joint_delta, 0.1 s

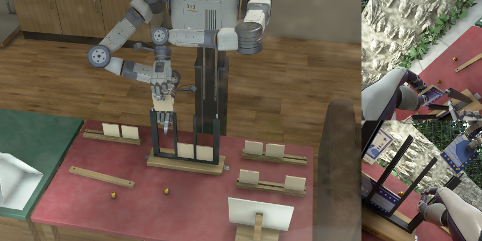R joints 54 37 -112 122 -25 -91 109, 449 -97 131, 50 0 -87, 87 0 50, 0, tips 33 78 95, 28 110 122, 5 41 64, -10 37 59, -22 37 54. L joints 98 2 -96 99 60 -94 94, 501 -90 342, 2 13 -99, -100 1 -2, 3, tips 16 -39 125, 24 -57 125, 7 -57 126, -10 -43 56, -22 -42 51. Torso joints 824. Base. Camera 1880 337 1419, -74 -19 -64, -22 97 -4

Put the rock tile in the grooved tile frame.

Rt501500501i500500500m500500500r500500500l500500500 L497494491501492498500497t501490497i499505498m500505498r500501500l500500500
